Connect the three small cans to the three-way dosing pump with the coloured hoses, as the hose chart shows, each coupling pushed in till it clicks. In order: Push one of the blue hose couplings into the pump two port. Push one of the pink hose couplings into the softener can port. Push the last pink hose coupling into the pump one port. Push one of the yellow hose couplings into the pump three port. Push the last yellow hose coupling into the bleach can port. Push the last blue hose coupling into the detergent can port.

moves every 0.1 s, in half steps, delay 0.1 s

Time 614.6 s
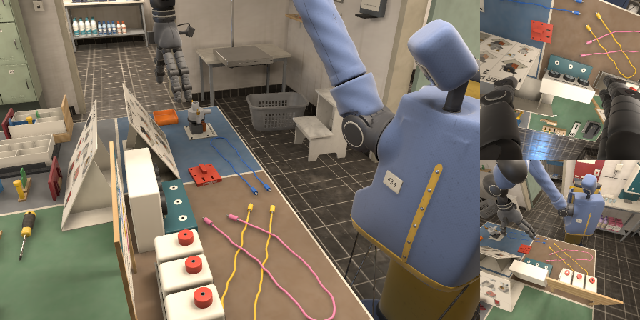C529 R449582516499600500547500412152t500408677i515590678m485590678e545505574

R504496500
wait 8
Rt500501500i500499500m500499500
R504494498t500509500i500491500m500491500
R504492500t500512500i500488500m500488500
Rt500511499i500489499m500489499
Rt500508499i500490499m500490499
Rt500506500i500489500m500489500
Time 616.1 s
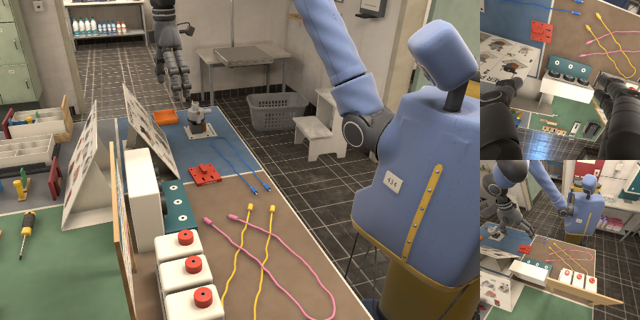C529 R449582516499600500547500412135t500420677i515578678m485578678e545505574

Rt500506500i500488500m500488500
Rt500506500i500488500m500488500
Rt500507500i500488500m500488500
Rt500508500i500488500m500488500
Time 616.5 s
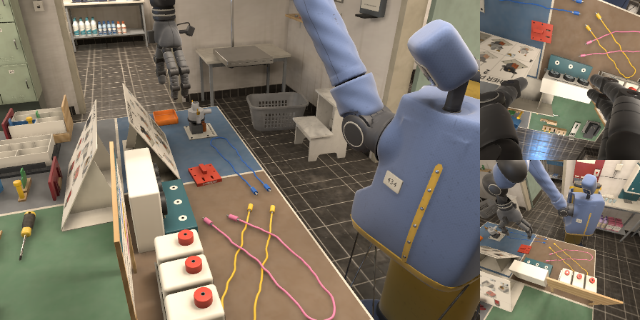C529 R449582516499600500547500412112t500429677i515563678m485563678e545505574

Rt500509500i500488500m500488500
Rt500509500i500488497m500488497
Rt500509500i500488491m500488491
R504496498t500510500i500487484m500487484
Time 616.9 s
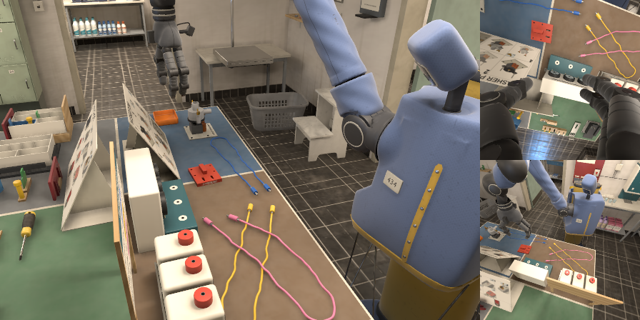C529 R449582516499600500547500412087t500439677i515548677m485548677e545505574

Rt500510500i500488486m500488486e489498507
Rt500511494i500489491m500489491
Rt500512488i500497497m500497497e487496512
Rt500512484i500496499m500496499e488496514
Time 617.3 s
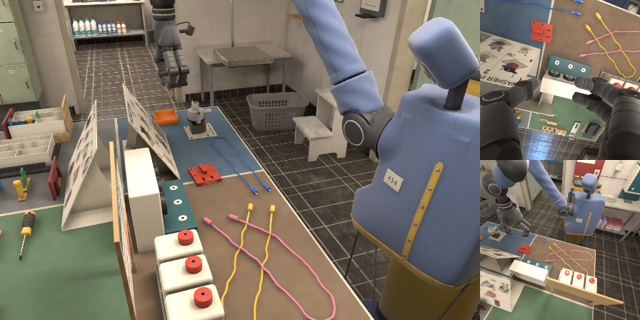C529 R449582516499600500547500412057t500452675i515532661m485532661e544504575

Rt500512488e488492514
Rt500509493e488494514
Rt500504501e488494516
Rt500500503i500494498m500494498e486492516
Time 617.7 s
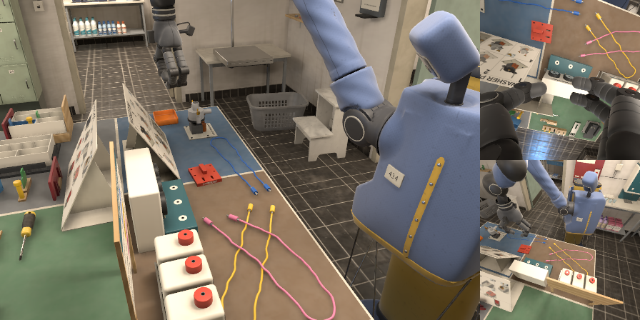C529 R449582516499600500547500412038t500468659i515528660m485528660e543502577

Rt500498500i500499500m500499500e486490516
Rt500503498e484488518
Re484488520
Re482488520
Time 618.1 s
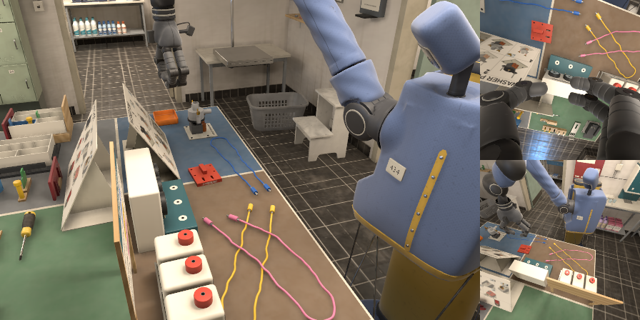C529 R449582516499600500547500412035t500468660i515526659m485526659e541499580

Re482488518
Re482486520
R504498500e482484520
Re482482520
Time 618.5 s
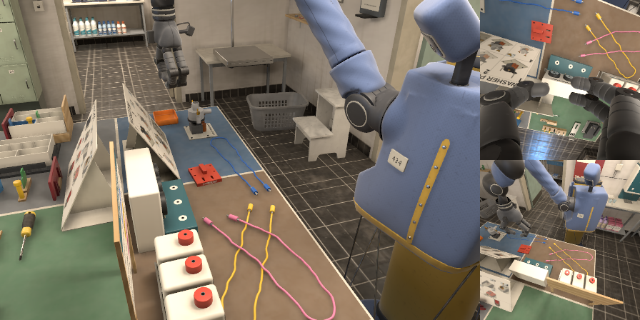C529 R449582516499600500547500412033t500471659i515527660m485527660e538495584

Re482484520
R504496500e482484518
Re482484518
Re480484519
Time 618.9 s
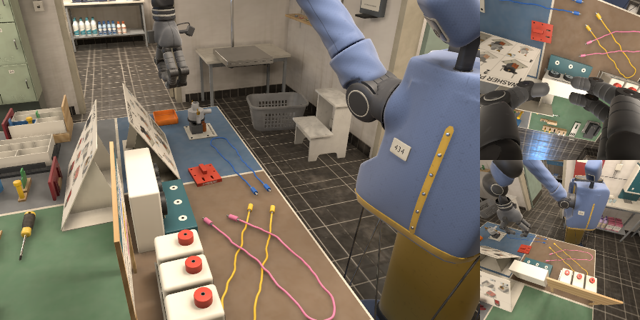C529 R449582516499600500547500412033t500471659i515527660m485527660e535490587

Re480484517
Re482482516
Re482482516
Re482482516
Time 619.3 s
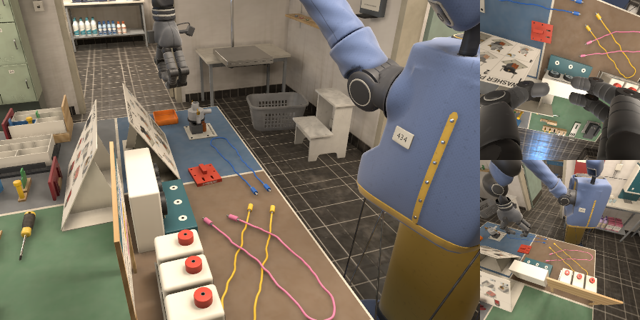C529 R449582516499600500547500412033t500471659i515527660m485527660e532485590

Re482482514
Re482482514
Re482482514
R504496500e481482512
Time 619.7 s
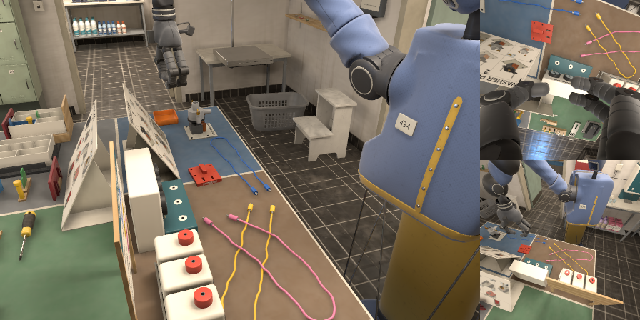C529 R449582516499600500547500412033t500471659i515527660m485527660e529480593

Re481482512
Re481482512
Re481482510
Re481482510
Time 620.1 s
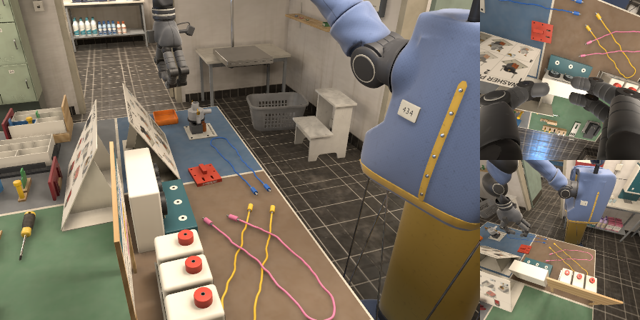C529 R449582516499600500547500412033t500471659i515527660m485527660e525475595

Re481482510
Re481482510
Re481482508
Re483482508
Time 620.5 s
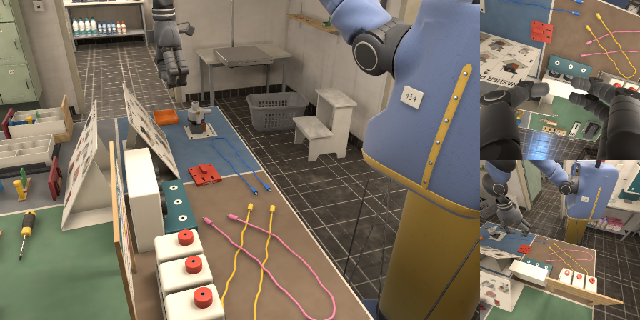C529 R449582516500600500547500412033t500471659i515527660m485527660e522470596

Re483482508
Re483482508
R504496500e483482506
Re483484506
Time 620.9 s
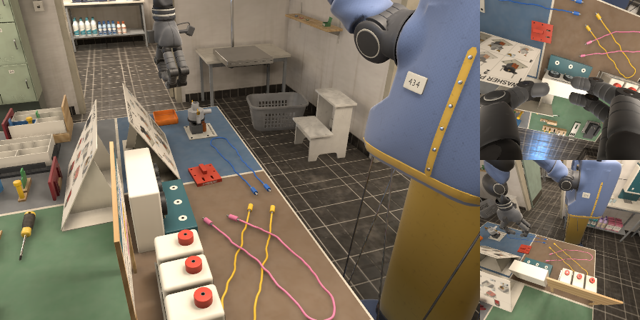C529 R449582516499600500547500412033t500471659i515527660m485527660e518465597

R504496500e483484506
Re483482506
Re482480504
Re482482504
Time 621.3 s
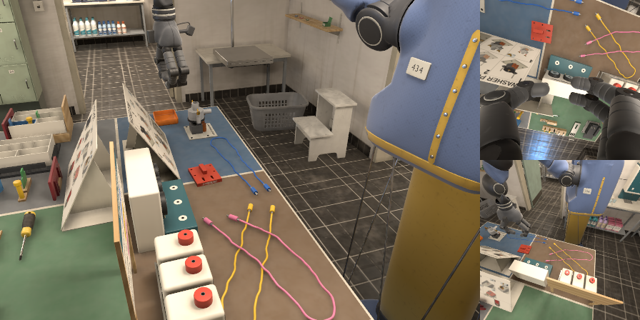C529 R449582516500600500547500412033t500471659i515527660m485527660e515460597

Re484486504
Re486488504
Re488490503
R504494500e488492503
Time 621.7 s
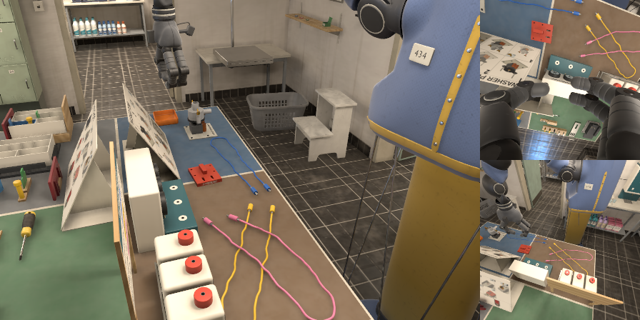C529 R449582516500600500547500412033t500471659i515527660m485527660e512455597

Re488492503
Re490492503
Re490494501
hold
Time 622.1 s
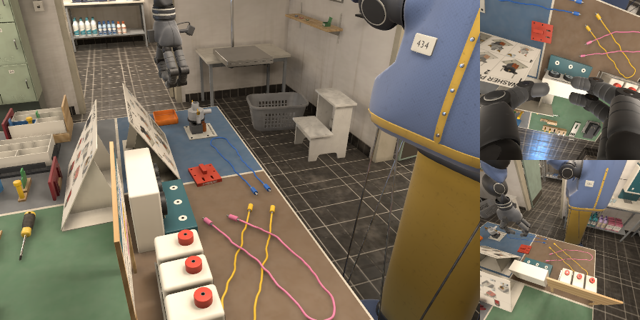C529 R449582516500600500547500412033t500471659i515527660m485527660e510452597

Re492498503
hold
Re494496501
R506496499
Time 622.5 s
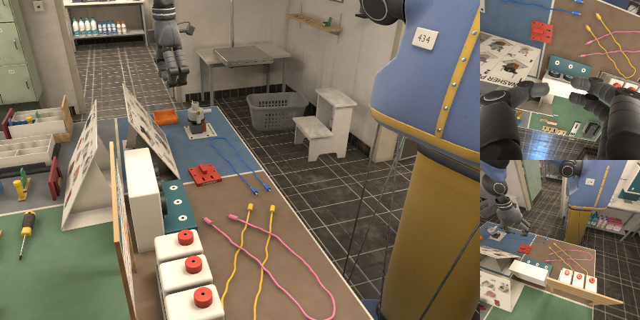C529 R449582516499600500547500412033t500471659i515527660m485527660e509450597

hold
R504496498
hold
hold
hold
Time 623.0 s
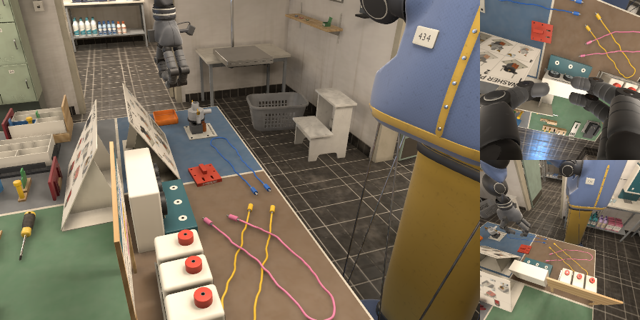C529 R449582516499600500547500412033t500471659i515527660m485527660e509450597

B499504496
B495516485
B490531471
B487543459
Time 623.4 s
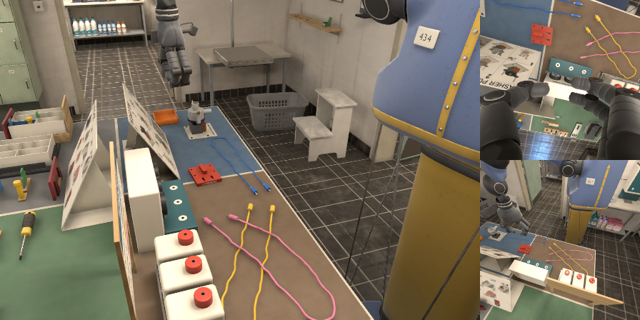C529 R452583520500600499544499410033t500471659i515527660m485527660e514450597

B487550452
B487553449
B486548454
B488539463
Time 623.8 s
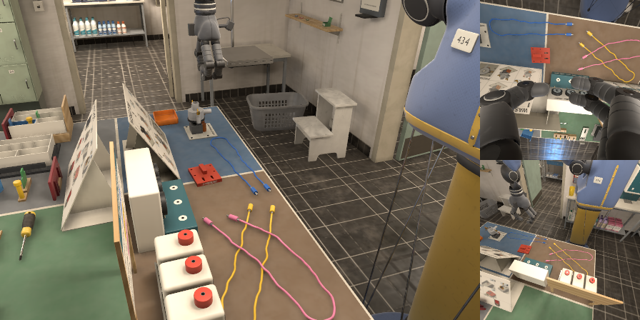C529 R478580528499600500531500405033t500471659i515527660m485527660e545449599

B492525476
B496511489
hold
hold
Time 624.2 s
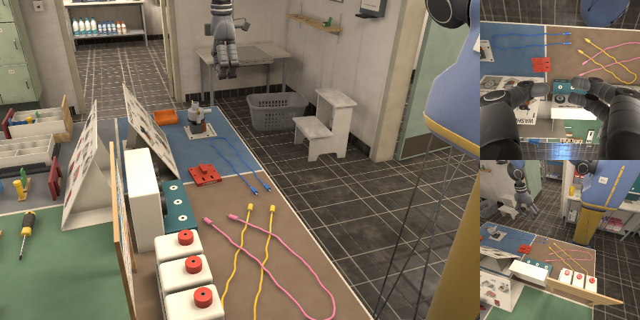C529 R486582533499600500525500403033t500471659i515527660m485527660e563450598

hold
hold
hold
hold
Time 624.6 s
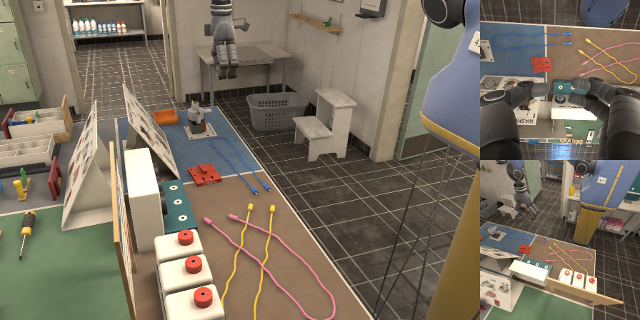C529 R486581533499600500525500403033t500471659i515527660m485527660e563450598

hold
hold
hold
hold
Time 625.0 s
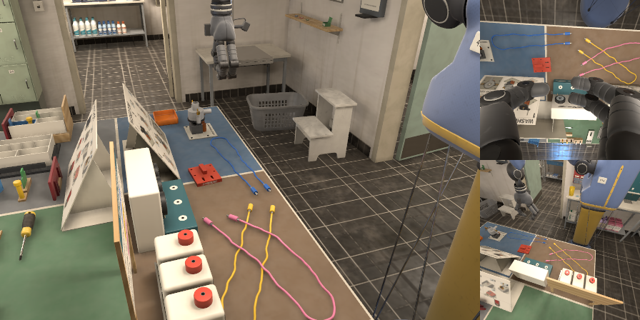C529 R486582533499600500525500403033t500471659i515527660m485527660e563450598

hold
R504494500
R504496505
R503496508
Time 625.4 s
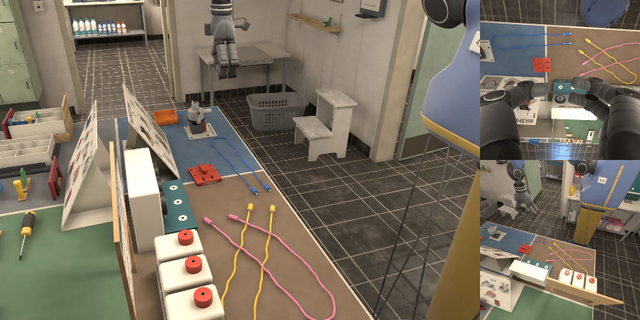C529 R486581533499600500525500403033t500471659i515527660m485527660e563450598

R503496509501498502500
R505496513
R506496515501498502500
R504494518501498502500
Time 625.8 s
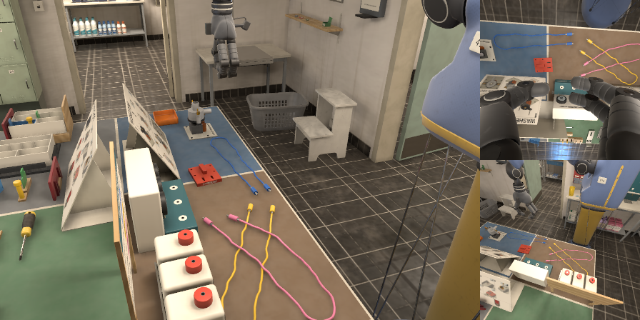C529 R486581536498600500526500404033t500471659i515527660m485527660e565450600

R506494521501498502500
R506496523501498502500e513504512
R507496525501496502500
R508496527503496501500
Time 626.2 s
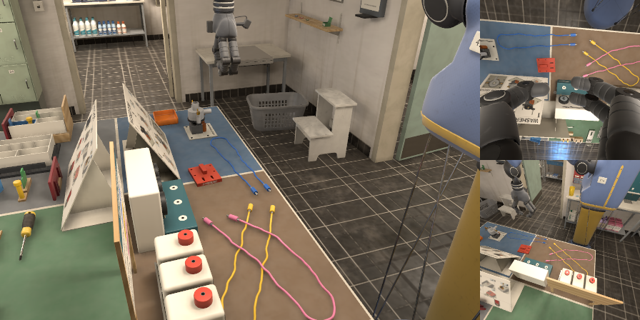C529 R487581541497600500528501404033t500471659i515527660m485527660e568451603

R508496529501496502500
R509498531501496502500
R512498532501496502500
R512498534503496501500
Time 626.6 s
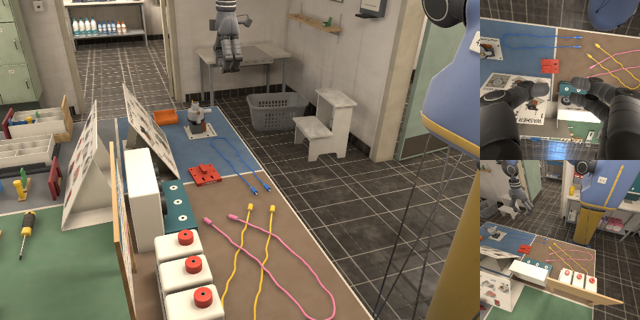C529 R488581548496600500531501405033t500471659i515527660m485527660e573453607

R512500534503494503500e522510520
R512502534501494504500e525512521
R515502535501494502500
R516504537501494502500
